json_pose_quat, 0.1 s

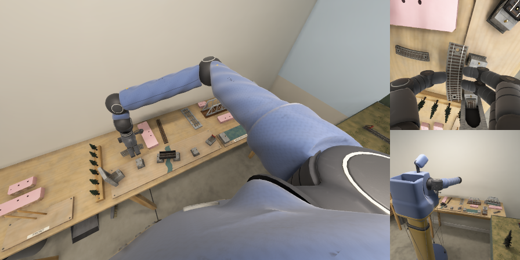R 643 192 114, 7 19 -98, -96 -24 -11, 28, tips 0 -27 159, 15 23 160, -15 23 161. Base. Head -21 52. Camera 129 -30 835, 57 -22 -79, -36 -93 0
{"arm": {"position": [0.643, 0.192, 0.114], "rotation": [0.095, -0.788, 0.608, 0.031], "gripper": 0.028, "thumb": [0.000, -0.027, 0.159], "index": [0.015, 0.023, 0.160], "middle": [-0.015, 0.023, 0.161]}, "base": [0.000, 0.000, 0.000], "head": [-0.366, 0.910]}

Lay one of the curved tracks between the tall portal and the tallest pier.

{"arm": {"position": [0.616, 0.224, 0.102], "rotation": [0.031, -0.793, 0.608, 0.020], "gripper": 0.013, "thumb": [0.000, -0.018, 0.155], "index": [0.015, 0.016, 0.157], "middle": [-0.015, 0.016, 0.158]}, "head": [-0.365, 0.910]}
